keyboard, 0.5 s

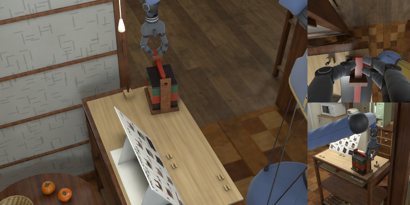R -6 1268 1639, 7 100 -2, 98 -6 19, 14, tips 0 -18 175, 15 18 177, -15 19 177. Base. Camera 1478, -1 70 71, 100 1 0

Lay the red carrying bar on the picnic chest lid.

> d2 s12 x14
